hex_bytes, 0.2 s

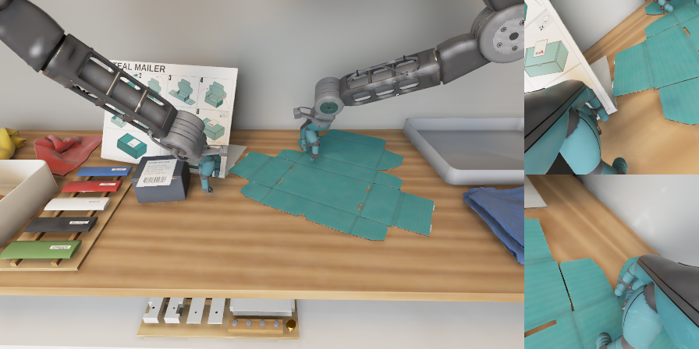R 136 461 795, 2 99 -15, -15 15 98, 37, tips 15 11 114, 15 83 114, 6 44 74, -10 40 66. L -136 456 643, 0 100 -1, -11 0 -99, 37, tips 15 -11 114, 15 -83 114, 6 -44 75, -10 -40 66. Base. Camera 471, -1 55 83, 100 1 0

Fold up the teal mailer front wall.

8008008008008008009E28008008008008008008008008008008008007FE7FC8038008008009E5800800800800800800800800800800800800800800800
